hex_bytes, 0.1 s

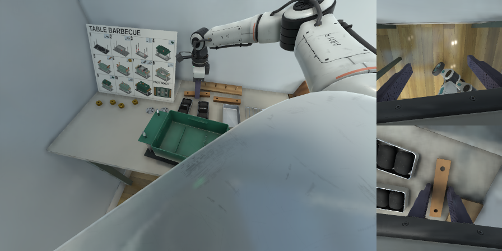R 47 480 544, 0 100 0, 5 0 100, 37. L -516 280 -163, 0 100 0, 7 0 100, 128. Base. Head -36 55. Camera 1294, 0 82 57, 100 0 0

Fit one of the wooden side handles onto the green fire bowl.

800800800800800800FE8800800800800800800000800800800800800
